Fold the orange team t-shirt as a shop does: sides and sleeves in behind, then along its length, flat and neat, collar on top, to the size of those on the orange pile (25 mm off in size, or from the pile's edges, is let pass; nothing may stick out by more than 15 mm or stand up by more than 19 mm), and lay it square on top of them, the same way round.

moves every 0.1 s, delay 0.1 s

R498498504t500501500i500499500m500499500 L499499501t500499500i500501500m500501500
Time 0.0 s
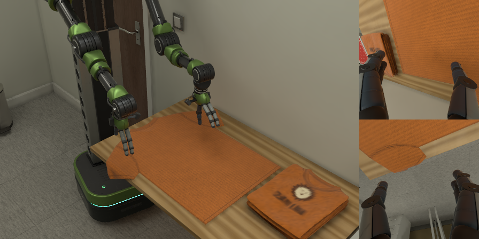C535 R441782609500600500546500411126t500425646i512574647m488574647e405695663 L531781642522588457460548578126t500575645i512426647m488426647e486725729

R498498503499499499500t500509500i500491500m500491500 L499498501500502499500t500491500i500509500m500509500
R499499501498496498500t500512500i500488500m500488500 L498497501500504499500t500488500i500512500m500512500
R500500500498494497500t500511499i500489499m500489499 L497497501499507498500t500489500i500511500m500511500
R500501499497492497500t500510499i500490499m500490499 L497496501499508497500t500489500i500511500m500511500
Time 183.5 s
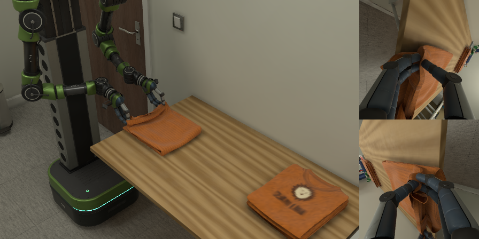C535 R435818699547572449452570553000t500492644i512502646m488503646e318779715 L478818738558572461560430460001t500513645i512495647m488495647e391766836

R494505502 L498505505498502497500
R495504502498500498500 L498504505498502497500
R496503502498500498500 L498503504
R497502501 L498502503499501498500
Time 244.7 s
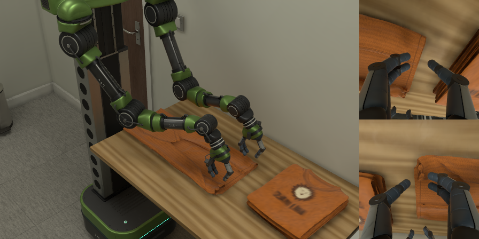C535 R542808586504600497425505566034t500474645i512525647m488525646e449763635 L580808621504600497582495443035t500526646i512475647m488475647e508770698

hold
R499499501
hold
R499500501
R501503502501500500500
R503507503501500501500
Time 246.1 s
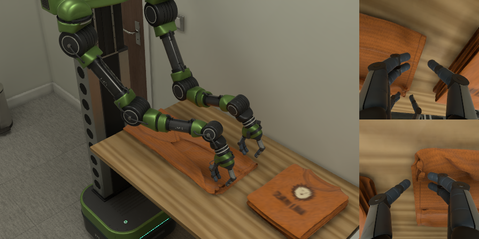C535 R546819588498600501426498568034t500474645i512525647m488525646e454759634 L580807621504600497582494443035t500526646i512475646m488475647e508770698

R499519502502501502500
R499515501502501501500
R499510501
hold
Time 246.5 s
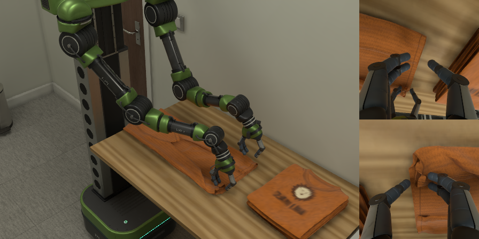C535 R546825589496600503427495568034t500474645i512525647m488525646e456757633 L580807621504600497582495443035t500526646i512475647m488475647e508770698

R499501500500500500500
hold
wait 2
R498499502t500505500i500495500m500495500
R497499502
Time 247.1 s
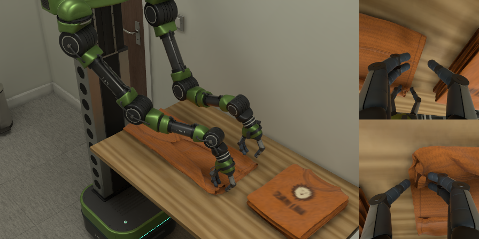C535 R546826589496600503427495569034t500474645i512525647m488525646e456757633 L580807621504600497582495443035t500526646i512475646m488475647e508770698

R496499503t500505500i500495500m500495500
R496499503t500505500i500495500m500495500
R496499503t500505500i500495500m500495500
R496499503t500505500i500495500m500495500
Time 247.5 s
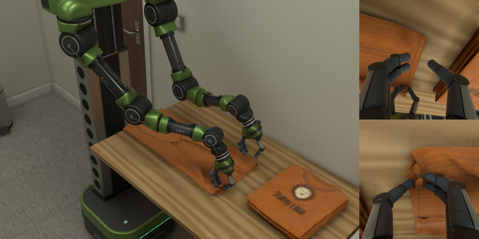C535 R546826590496600503427495569022t500480645i512520647m488519646e456757634 L580807621504600497582495443035t500526646i512475646m488475647e508770698

R495498503t500505500i500495500m500495500
R496498504t500505500i500495500m500495500
R496498504t500505500i500494500m500495500
R496499504t500505500i500494500m500495500
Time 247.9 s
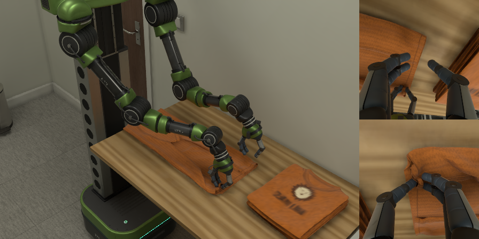C535 R545826590496600503427495569011t500486645i512514647m488514647e454759634 L580807621504600497582495443035t500526646i512475647m488475647e508770698

R495499503t500505500i500494500m500495500
R496499503t500505500i500494500m500495500
Rt500505500i500494500m500495500
Rt500506499i500493499m500494499
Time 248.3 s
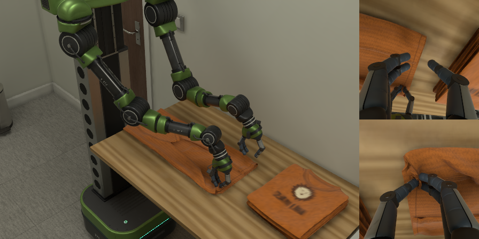C535 R543826592496600503427495569000t500491646i512508648m488508647e453760635 L580807621504600497582495443035t500526646i512475647m488475647e508770698

Rt500502499i500492499m500493499
Ri500496498m500493499
Rt500508497i500493497m500495498
Rt500514494i500490495m500493496
Rt500518492i500487494m500490494
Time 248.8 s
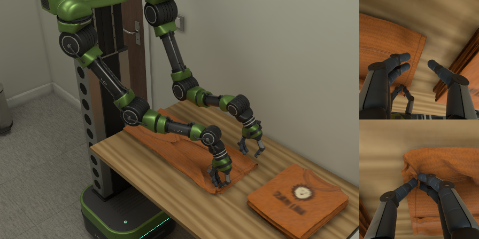C535 R543826592496600503427495569000t500489647i512506648m488505648e453760635 L580807621504600497582495443035t500526646i512475647m488475647e508770698

Ri500486493m500489494
Rt500517492
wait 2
R499496500
R499494500
R500491500
R501490501
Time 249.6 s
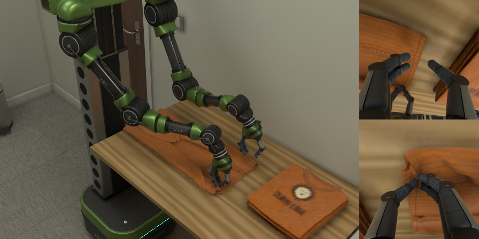C535 R543825592496600503427495569000t500492646i512506648m488505647e453760635 L580807621504600497582495443035t500526646i512475646m488475647e508770698

R502489501
R503489502
R505489503
R506490504
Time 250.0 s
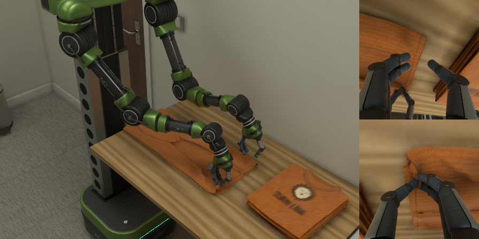C535 R544821592496600503427495569000t500492646i512506648m488505647e453760635 L580807621504600497582495443035t500526646i512475646m488475647e508770698

R507491506
R509492508
R510493509
R511494509
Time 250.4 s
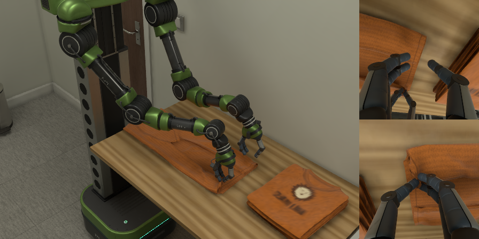C535 R547819594496600503427495569000t500492646i512506648m488505647e455758636 L580807621504600497582495443035t500526646i512475647m488475647e508770698

R510497508
R509500508
R508503507
R508504506
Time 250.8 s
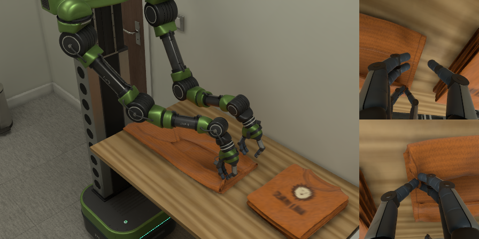C535 R551818596496600503427495569000t500492646i512506648m488506647e458756636 L580807621504600497582495443035t500526646i512475646m488475647e508770698

R507506505
R506506505
R505507504
R504507504
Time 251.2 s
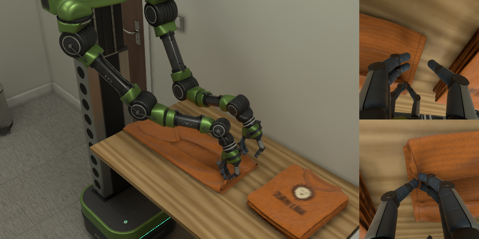C535 R554820598496600503427495569000t500492646i512506648m488506647e461753636 L580807621504600497582495443035t500526646i512475646m488475647e508770698

hold
hold
hold
hold
R499501500
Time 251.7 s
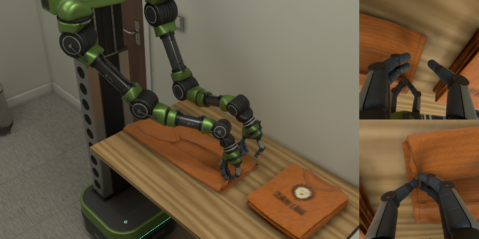C535 R555822599496600503427495569000t500492646i512506648m488506647e463752636 L580807621504600497582495443035t500526646i512475647m488475647e508770698

R499502499
R499504498
R499505497
R499506498
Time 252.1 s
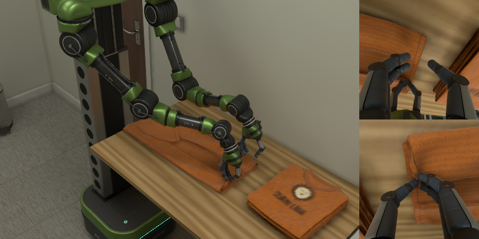C535 R555823598496600503427495569000t500492646i512506648m488506647e463752636 L580807621504600497582495443035t500526646i512475647m488475647e508770698

R499505498
hold
hold
R499500500
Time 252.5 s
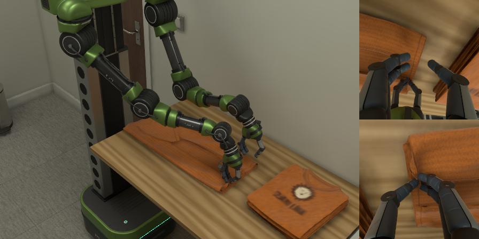C535 R555825598496600503427495569000t500492646i512506648m488506647e464751636 L580807621504600497582495443035t500526646i512475647m488475647e508770698

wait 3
R499499499t500516493i500487494 L499499500
R500498499t500508495i500494496m500496497 L499499499501500501500
R501498498499500499500t500493498i500508498m500509499
R501498497t500483499i500517499m500518500 L499500499
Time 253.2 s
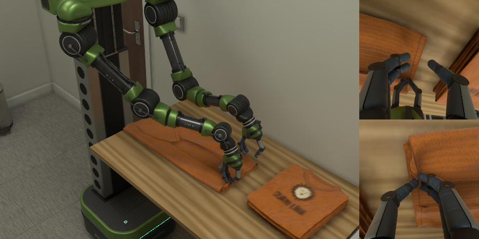C535 R555825597496600503427495569000t500492646i512506648m488506647e464750635 L580807621504600497582495443035t500526646i512475647m488475647e508770698

R502498497t500482500i500519499m500519500 L499501499
R501497497i500514500 L499501499
R501497498499500499500t500495500i500506500m500505500 L499502499
R501498498t500499500 L498502499
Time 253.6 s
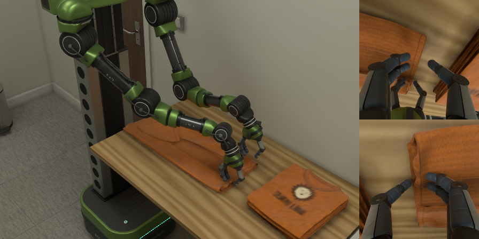C535 R556825596497600503427496569029t500476645i512522646m488522646e465749635 L580808621503600498582496443035t500526646i512475647m488475647e509769697

R501498497499500498500 L498503499
R501497497499500498500 L498504499
R500496497498500498500 L499505499
R500495498498500498500 L499505499501500501500
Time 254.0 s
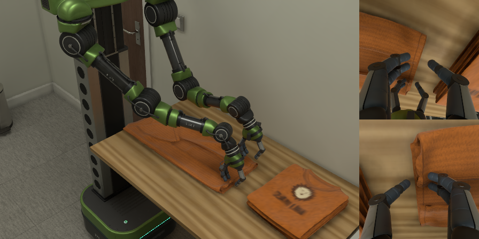C535 R557824595498600502427498569035t500473645i512525646m488525646e465749635 L580809620503600498582496443035t500526646i512475647m488475647e509769697

R498493498 L499505498
R497490498 L499505498
R496487498499500499500 L499505498500501500500
R495486498 L499505499500501500500
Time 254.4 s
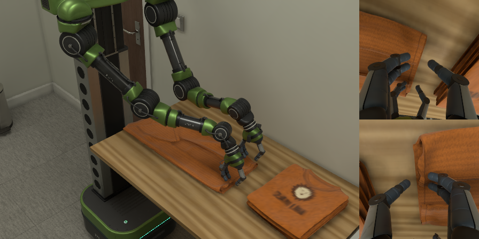C535 R557823594500600500427500569035t500473645i512525646m488525646e464750635 L580811620502600498582497443035t500526646i512475647m488475647e509769697

R494487497499500499500 L499505499500501501500
R494489496 L499506499501501501500
R494492496 L499506499
R494494497500501500500 L499506499
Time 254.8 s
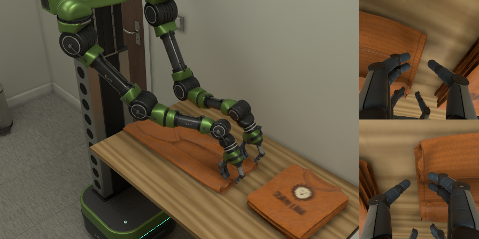C535 R556819593501600499427502569035t500473645i512525646m488525646e461753635 L580813619502600499582498442035t500526646i512475646m488475647e510768696

R493496497 L499506499500500501500
R492497497501501501500 L499506499
R492497497501501501500 L499506500500500501500
R492498498 L499506500
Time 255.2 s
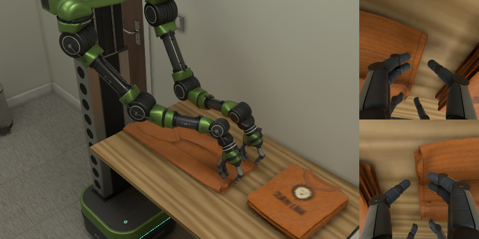C535 R554818592501600499428501569035t500473645i512525646m488525646e460754635 L580815619501600499581499442035t500526646i512475647m488475647e510768696

R493499499
L498502500
hold
hold
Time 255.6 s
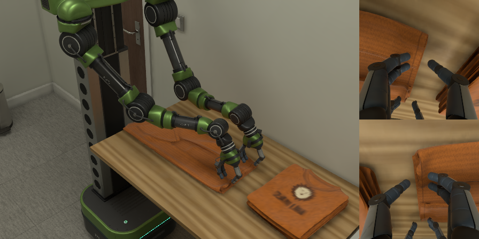C535 R552817592500600500428500570035t500473645i512525646m488525646e459755635 L580817619500600499581500442035t500526646i512475646m488475647e510768696

hold
R499502500501501500500 L499502501501500500500
R498505500501501501500 L500505501501501501500
R498508499 L500509501502501502500
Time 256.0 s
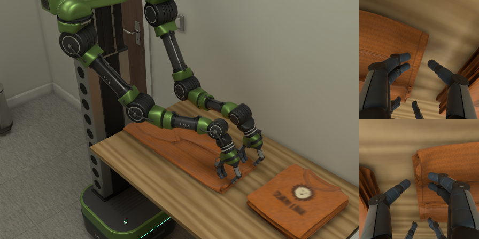C535 R552818592500600500429500570035t500473645i512525646m488525646e459755635 L580818619500600500581500442035t500526646i512475646m488475647e510768696

R497511499501500502500 L500511501
R497513499502501502500 L500513502502501502500
R497514499502501502500 L500514502501502502500
R497514499502501502500 L500514502501502502500
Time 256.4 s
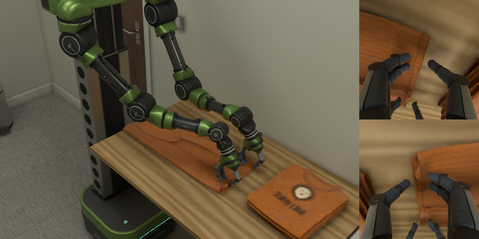C535 R552822591498600502429497571035t500473645i512525646m488525646e460754634 L580821619498600502581503441035t500526646i512475647m488475647e511767695

R497513499502501502500 L500513502501501502500
R497512499 L500512502502501502500
R498509499502500501500 L499510501
R498506499 L499506501501501501500
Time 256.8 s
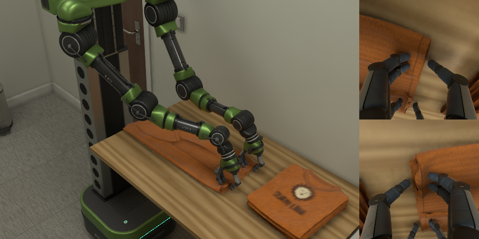C535 R551826591496600504430494571035t500473645i512525646m488525646e462751633 L580826619495600503580506440035t500526646i512475646m488475647e512766694

hold
Li500501500
Lm500501500
Rt500500501
Ri500500501
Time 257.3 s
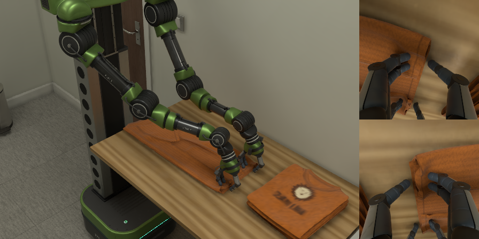C535 R551827591495600505430493571034t500474645i512525646m488525646e463750632 L580827619495600504579507439034t500526646i512475646m488475646e513766694

Rt500500501
R497502501t500504500i500496500m500496500 Lt500496500i500504500m500504500
Rt500505500i500494500 L498501501501500501500t500495500
R496502502501500501500t500506500m500495500 L497501502t500495500i500505500m500504500
R496502503502500502500t500505500i500494500m500495500 L496501503501500502500t500495500i500505500m500504500
R495502503t500505500i500494500 L496501503501500502500t500495500i500505500m500504500
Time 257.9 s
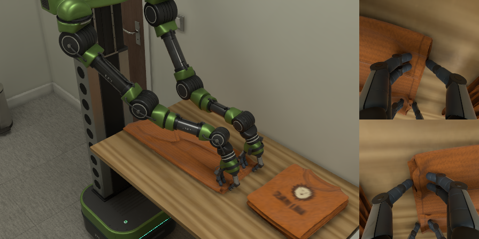C535 R551827591495600506430492571025t500479646i512521647m488521646e463750632 L580827620494600505579508439026t500521645i512478646m488478646e513766693

R495502503502500502500t500505500i500494500m500495500 L496501503502500502500t500495500i500505500m500504500
R495502503502500502500t500505500i500494500m500495500 L496501503502500502500t500495500i500505500m500504500
R495501503502500502500t500505500i500494500m500495500 L496501503502500502500t500495500i500505500m500504500
R495501503502500502500t500506500i500494500m500495500 L496501503502500502500t500495500i500505500m500504500
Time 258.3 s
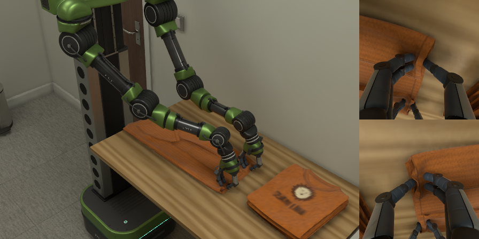C535 R550827592493599508430490571015t500484646i512516647m488516647e464749632 L579827620492599506579510439015t500516645i512483647m488483646e513766693

R495502503502500502500t500506500i500493499m500495500 L496501503502500502500t500495500i500505500m500504500
R495502503502500502500t500506499i500493499m500495500 L496501502502500502500t500495500i500505500m500504500
R495501503502500502500t500506499i500493499m500495500 L496501502502500502500t500495500i500505500m500504500
R495501503501500502500t500506500m500495500 L496501503502500502500t500494500i500506500m500504500
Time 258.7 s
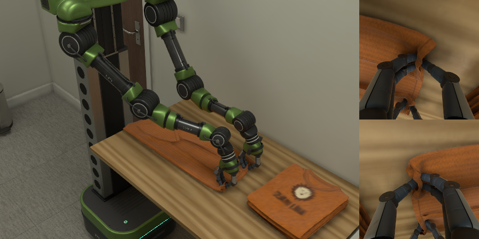C535 R549827593491599510430486570004t500490646i512511647m488511647e464749631 L578827621490599508579513440006t500511646i512488647m488487646e513765693

R495501503501500502500t500505500i500494500m500495500 L496501503501500502500t500494499m500505500
R495501504t500501500i500494500m500494500 L495501503t500498499i500507499m500505500
Rt500501499i500493499m500494499 Li500503499m500506500
Ri500492499m500493499 Li500502499m500506500
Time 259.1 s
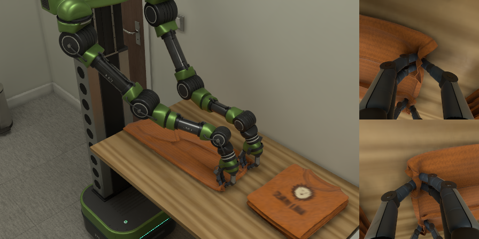C535 R549826593489599511431485570000t500490647i512507648m488508648e464749631 L577826622488599509578515440004t500511647i512490648m488490647e514765693

Rt500505498i500497499m500497499 Lm500507499
Rt500511496i500493497m500494497 Lm500508499
Rt500517493i500489495m500490495 Lt500494498i500504499m500505498
Rt500520490i500486493m500487493 Lt500488495i500509497m500509496
Lt500483492i500513495m500513494
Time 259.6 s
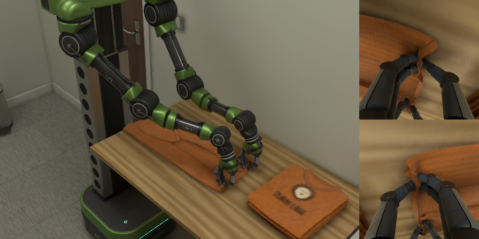C535 R548826594489599511431484570000t500491647i512506648m488506647e464749632 L577826622488599509578515440003t500512647i512491647m488493648e514765693

Rm500487494 Lt500481491i500513494m500514493
Li500513494
Lt500483492
hold
R497501501 L499501501
R496496502499500499500 L498496502500499499500
R495491503498500498500 L496490502499498498500
R493484505498500497500 L495484503498498497500
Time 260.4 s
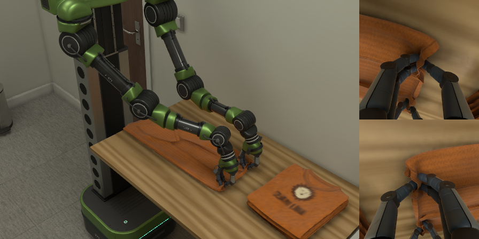C535 R548826594489599511431485570000t500492646i512506647m488505646e463750632 L577826622488599509578515440000t500510646i512492647m488494647e513765693

R492479506497500497500 L494479503497497497500
R490475507497500497500 L492476505497497496500
R489474508497500497500 L491474506498498496500
R487473509497499497500 L489473509498498496500
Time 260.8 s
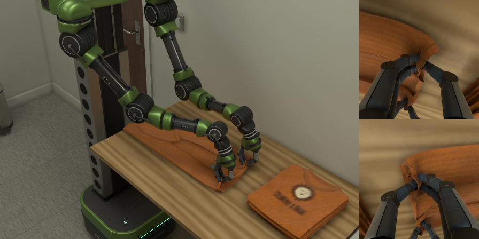C535 R546821595492599508430489571000t500492646i512506647m488505646e457756635 L576821623491599506581511442000t500509646i512492646m488495647e510768696

R485472511496499496500 L487471510497498496500
R483470513496499496500 L484470513497498496500
R482468515496499496500 L482468515497498495500
R481467515496499496500 L481467517497498495500
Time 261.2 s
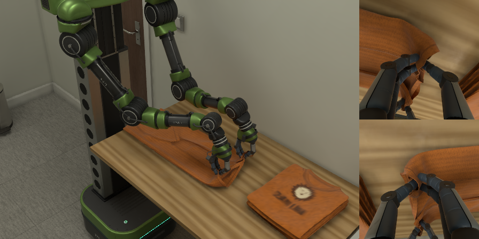C535 R543813598496600504429494571000t500492646i512505647m488505646e451763639 L573813625495600503582506443000t500509646i512492646m488495647e506771700

R481467516496499496500 L481467517497498495500
R480467517496500496500 L481466517497499495500
R480466518495500496500 L480466518497499495500
R479466518495500496500 L479466519497499494500
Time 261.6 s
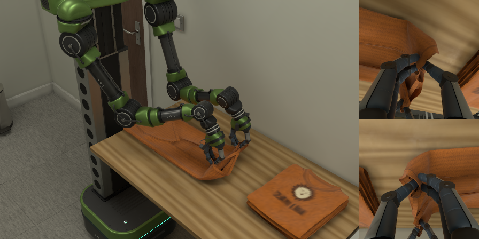C535 R537801603502600499429502570000t500492646i512505647m488505646e444768643 L567801631501600499583498445000t500509646i512492646m488495647e501775706

R479466518495500495500 L479466519496499494500
R479466519496500495500 L480466519496499494500
R479466519496500495500 L479466519497500495500
R479467519496500495500 L479467519497500494500
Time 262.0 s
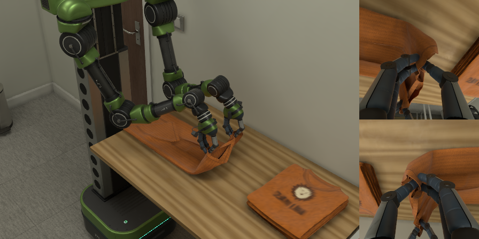C535 R531792608506600494429509570000t500492646i512505647m488505646e438772647 L561792636507600495584491446000t500509646i512493646m488495647e496777711

R479469519495500496500 L479468519497500494500
R479470519495500496500 L480470519497499495500
R479471519495500496500 L480471519497499495500
R480472518496500496500 L481472518497500495500
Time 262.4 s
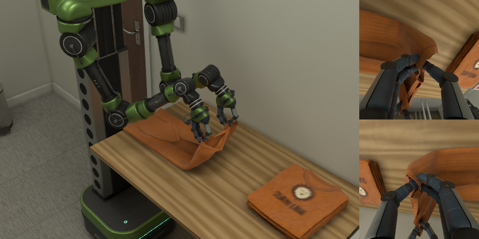C535 R524780615512598488430517569000t500492646i512505647m488505646e433774650 L554780643515598491583483447000t500509646i512493646m488495647e492779715

R481474517496500496500 L481473517497500495500
R482476516496500496500 L482475517497500495500
R483478516497500496500 L483477516497500496500
R484479514497500497500 L484479515498500496500
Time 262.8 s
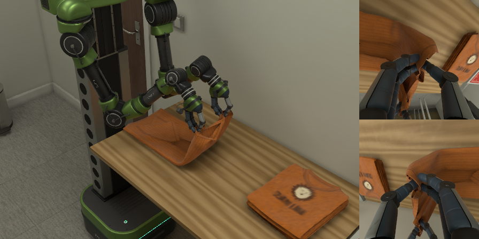C535 R519772621517597483431524568000t500492646i512505647m488505646e430775653 L549772648520597487582476448000t500509646i512493646m488495647e488780719

R485481514497500497500 L485481513498500496500
R487483512497500497500 L486483512498500497500
R488486511 L488485511498500497500
R491490507498500499500 L491490508
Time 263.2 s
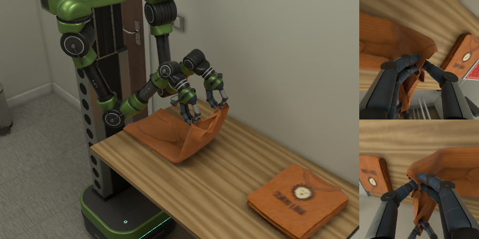C535 R515766624520596480432529567000t500492646i512505647m488505646e428776655 L545766652524596485581472448000t500509646i512493646m488495647e486780721

hold
hold
R499499501
R499499501 L499499500
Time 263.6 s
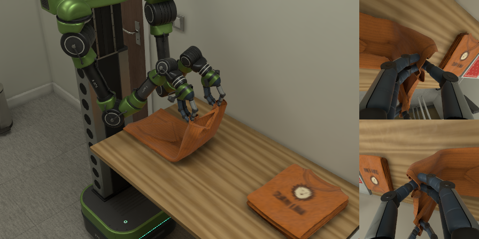C535 R512763627522595478432531566000t500492646i512505647m488505646e427776656 L542763655526595483580469449000t500509646i512493646m488495647e485780722

hold
hold
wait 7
B494500500
B482500500
